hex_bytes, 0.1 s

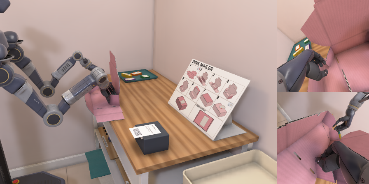R -168 537 1196, 42 90 15, -36 1 93, 0, tips 29 37 122, 20 44 123, 5 36 119, -12 47 122, -27 49 109. L -259 511 1419, 14 98 -15, -91 8 -40, 17, tips 15 -31 125, 22 -63 126, 4 -62 125, -13 -63 121, -28 -66 109. Base. Camera 1419, 0 38 93, 100 0 0

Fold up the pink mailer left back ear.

7FA8017F5800800800FFF8008008008008008008008008008008008008008008008077D38077E17E18B2D46800800800800800800800800800800800800800800800800800800
